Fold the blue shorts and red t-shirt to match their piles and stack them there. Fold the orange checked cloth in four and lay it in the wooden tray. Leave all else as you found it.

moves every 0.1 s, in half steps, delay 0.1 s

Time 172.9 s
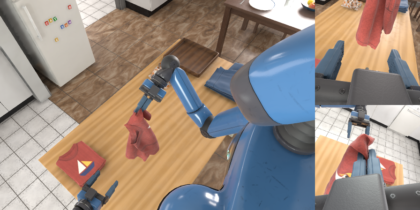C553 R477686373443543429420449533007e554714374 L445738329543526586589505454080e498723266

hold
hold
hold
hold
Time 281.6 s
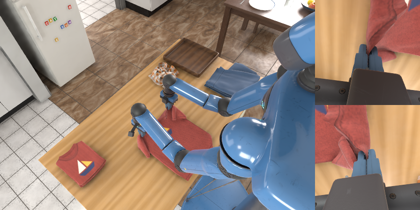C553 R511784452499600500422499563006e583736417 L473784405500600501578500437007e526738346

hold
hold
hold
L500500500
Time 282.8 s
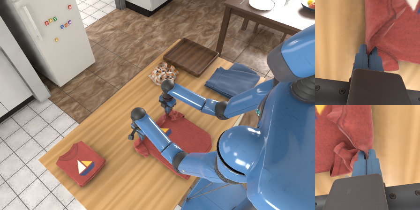C553 R510796453500600500422500563006e581746418 L472796406500600500578500437007e525748348

hold
hold
hold
hold
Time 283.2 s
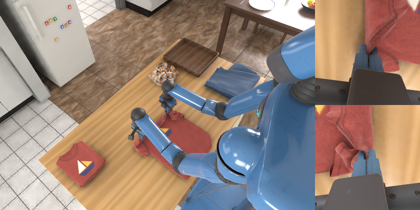C553 R510796453500600500422500563006e581746418 L472796406500600500578500437007e525748348

hold
R495502503498500498500 L498502502498500498500
R491506507497500495500 L493506505497500495500
R488510510493500493500 L486510510495500493500
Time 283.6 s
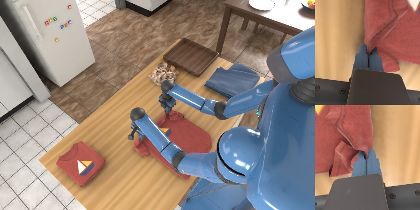C553 R509796453501600499422501563006e580746418 L472796407502600499578498437007e525747348

R484512512491500491500 L484512514493500491500
R482514514492500489500 L482512516491500491500
R482514516492500489500 L482514514491500491500
R482512514492502489500 L482512514491500491500
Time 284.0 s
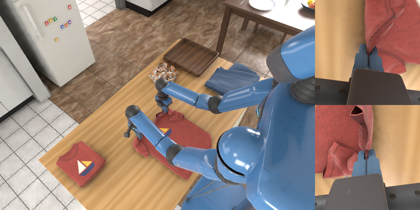C553 R506799456509599493422512562006e573739423 L468799410508599493577489437007e519742354

R484510512493502491500 L484510514491500491500
R486508510495500493500 L486508510493500491500
R491506507497500495500 L491506507
R495502503498500498500 L495502503498500498500
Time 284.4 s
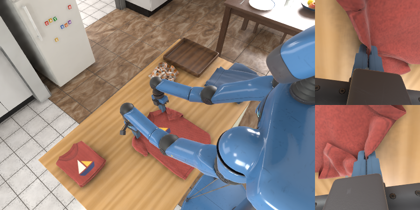C553 R502802459516598488424520562006e563728429 L465802412515598487576480438007e510731362

hold
hold
hold
hold
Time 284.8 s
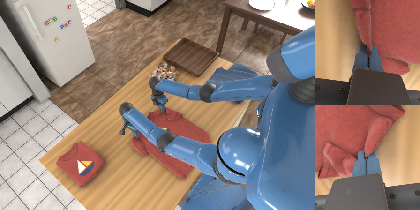C553 R502802459516598487424521562006e561725430 L464802412516598487576479438007e509729363

hold
hold
hold
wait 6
R500498500500500502512 L500500500502500502511
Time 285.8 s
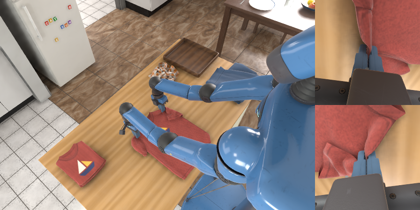C553 R502802459516598487424521562006e561725430 L464802413516598487576479438007e509729363

R500498502501500504531 L500500502503500505530
R497498504505500507500 L497498504507500507500
R493496505509500509534 L493496505511500510532
R484486512512500514500 L482486512512500516500
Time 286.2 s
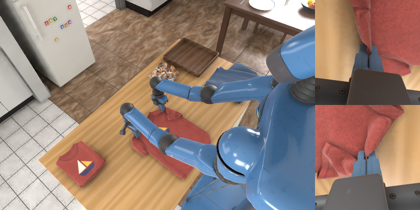C553 R501802460513599489423517562010e563728429 L464802413513599490577483438007e511732362

R477474517514500518518 L477474519514500518521
R484466514512500516500 L484466514514498516500
R493462507510502512503 L491462505510496512504
R502460500507508509500 L498460498505492507500
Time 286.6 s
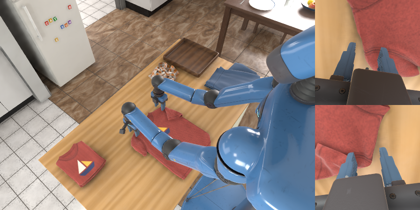C553 R498797463502600498422502563043e567733427 L460797416501600500578499437042e514737358

R509458495503514507504 L505458493503486505504
R513460492502518502500 L510460487504482503500
R515464492502520502503 L510464485502480502500
R516472490502522502500 L512472484502478500500
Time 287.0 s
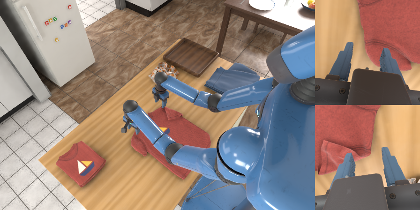C553 R499787462497600502429496570050e572738424 L461788415496600504584505446050e517740355

R518478490500522502500 L514478484502478500505
R520480489500522502500 L515480482502478500500
R522482487500524502504 L517482480502476500500
R525484483500526502500 L519484479502474500500
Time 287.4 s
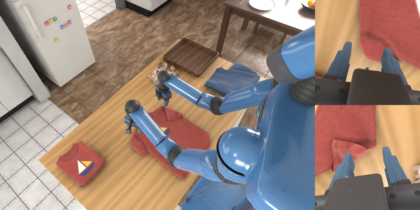C553 R503782460495600504442494581053e575741422 L464782411495600505592507461055e520743352

R527484482500528502500 L521484477502472500504
R529486480500530502500 L526486475502470500500
R531490480500532502503 L528488474504468501500
R533492479498534502500 L528492472504468499500
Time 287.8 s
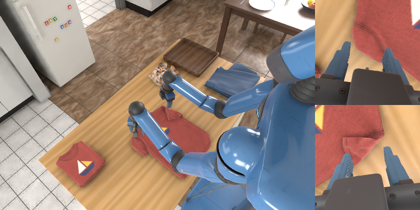C553 R509778456494600505461493592057e580745419 L468779406493600505598508482059e524747348

R536492477497532504500 L528494472502468498500
R529496480498526502500 L523496477502472498500
R520500487498520500500 L517502482502480498500
R511500493500512500500 L507504491500490500500
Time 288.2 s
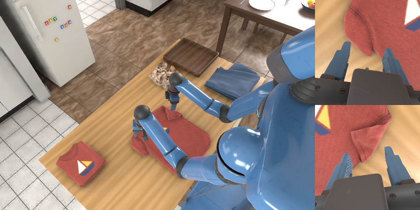C553 R516777451493600505485494599060e586750415 L474777400492599506600507506059e529751343

hold
hold
L500498500
R500500500500498500504 L502498500500500500503
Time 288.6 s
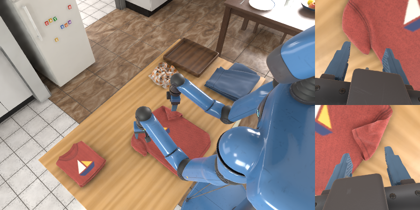C553 R517777450493600506490494599060e588750415 L475778399492599506599508511059e530752342

R500502500498490498500 L502500502500498498500
R498506498498482498510 L501500506500494498505
R496512497499474496500 L503500510500490498500
R496516497499466494505 L504502515498490498505
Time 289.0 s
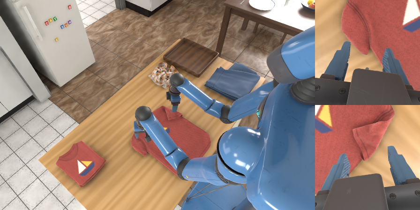C553 R517778450494600504483495598070e587750415 L476778399493600506599507513061e530751342

R496518497499464496500 L504502515498488498500
R496518497499466496505 L504502515501486496503
R496520497499470496500 L504500515501484496500
R496520497499472496503 L504500513498484498504
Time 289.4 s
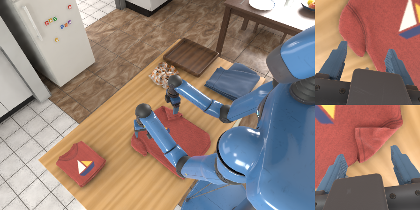C553 R516782449497600502457497590080e586749415 L476778403494600505597504522069e529750345

R496520497498472498500 L503502510498482498500
R496520497498474498503 L503502510500482498503
R498522498498478498500 L502500512500482498500
R496524497500482498500 L503498510500480498503
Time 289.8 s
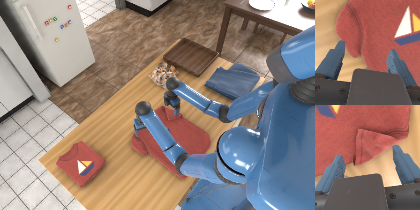C553 R515787449499600500439499579086e585749416 L477779405496600503594503535076e528749347

R496524497500484500500 L503500510500480498500
R496524497500484500500 L503502510500480498504
R498524498500488500500 L501502510502480498500
R498526498500490500500 L501502510502478500504
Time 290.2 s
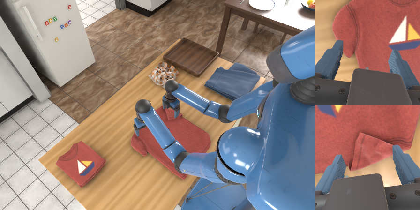C553 R515792449500600500429500570086e585749415 L477779408497600503587501549083e527748349

R498526500500490500500 L501502510500476500500
R498528500500492500500 L499502510500474498505
R498530500500494500500 L499502510502472498500
R498528498500496500500 L499504508502472500500
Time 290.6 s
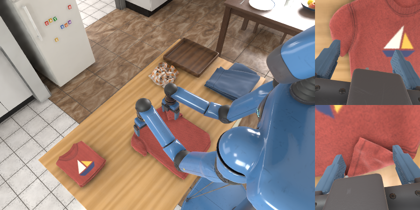C553 R514798448501600500424501565086e586749415 L477779410497600503576500565092e527747350

R498522498500496500500 L499504506500478500500
R498516500 L499502504500484500500
R498508500
R500502500
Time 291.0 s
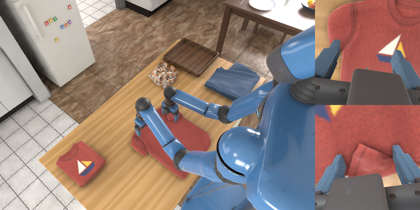C553 R513804448501600500422501562086e585749415 L477780412497600503563500577092e526747351

hold
hold
R500500500500500500492
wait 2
R502498500500500500490
hold
